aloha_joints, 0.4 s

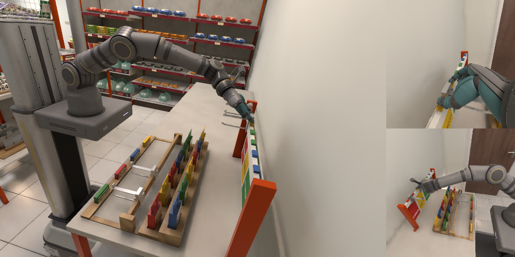R joints 9 51 29 60 90 -58 -24, 735 -52 1077, 79 -3 -61, -1 -100 3, 27, tips 14 12 104, 12 66 105, 5 37 57. Torso joints 575. Base. Camera 650 -632 1313, -15 86 -48, 97 23 11
[0.155, 0.898, 0.500, 1.046, 1.573, -1.006, -0.425, 0.33, 0.014, 0.012, 0.104, 0.012, 0.066, 0.105, 0.005, 0.037, 0.057, 0.575, 0.000, 0.000, 0.000]

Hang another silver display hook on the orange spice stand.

[0.156, 0.893, 0.500, 1.052, 1.573, -1.006, -0.423, 0.41, 0.012, 0.007, 0.104, 0.012, 0.068, 0.105, 0.005, 0.036, 0.063, 0.575, 0.000, 0.000, 0.000]
